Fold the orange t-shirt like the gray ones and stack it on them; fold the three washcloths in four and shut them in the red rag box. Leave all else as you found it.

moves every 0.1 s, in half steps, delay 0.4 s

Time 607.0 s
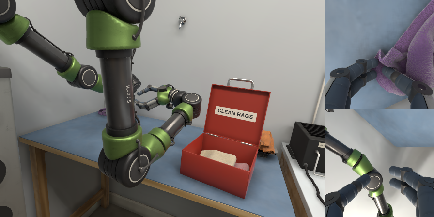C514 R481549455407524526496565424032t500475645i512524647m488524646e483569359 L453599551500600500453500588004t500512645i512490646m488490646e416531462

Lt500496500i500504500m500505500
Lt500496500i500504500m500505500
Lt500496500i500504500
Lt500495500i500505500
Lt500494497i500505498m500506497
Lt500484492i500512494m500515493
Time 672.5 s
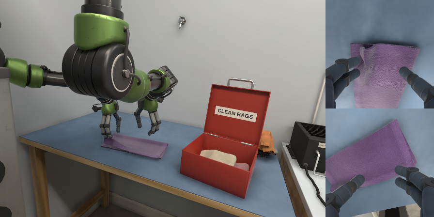C514 R489577442497599513580510441051t500465646i512534647m488534647e475513345 L452592459517598490531504595066t500542645i512459646m488459646e373513394

R486510513492474497500 L500512500
R487510515492476497500 L500512500
R488510512492478497500 L499512498
R488510512494478496500 L499510498
R489508510494480496500 L499510498
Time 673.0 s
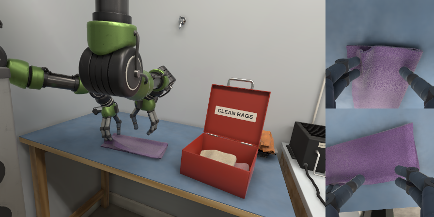C514 R486579445498600506591505458051t500465646i512534647m488534647e478513353 L452595459518598490531504595066t500542645i512459646m488459646e374513394

R489508510495482498500 L499508498
R492504506496488497500 L499506498
hold
Lt500500501
hold
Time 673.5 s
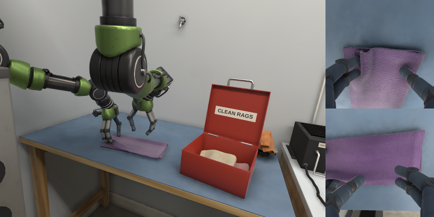C514 R484582448499600501596501473051t500465646i512534647m488534647e480513360 L452597459518598490531504595066t500542645i512459646m488459646e375513395

hold
L498502496t500509500i500491500m500491500
L497502493t500514500i500486500m500488500
L496502491t500516499i500484500m500490500
L496500491t500513499i500487499
L496500491t500509499i500495499
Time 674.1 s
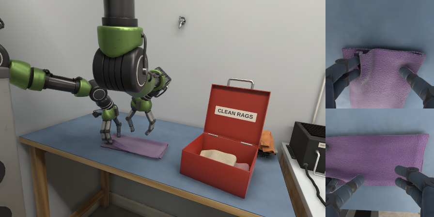C514 R483582448500600500597500477051t500465646i512534647m488534647e480513362 L452598459518598490531504595067t500543646i512459646m488459646e375513395

L496500491t500504499i500502500
L496500491t500501500i500505501
L497500490t500499500
Lt500497500i500503500
Lt500495501
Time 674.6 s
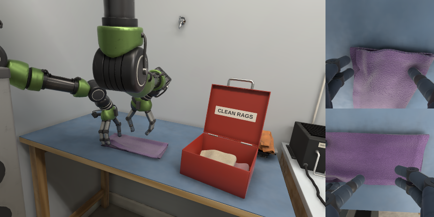C514 R483582448500600500597500476051t500465646i512534647m488534647e480513362 L452598458518598490531504595097t500560645i512442646m488448646e374513394

Lt500495501
L499500498t500495501
Lt500495501
Lt500495500
hold
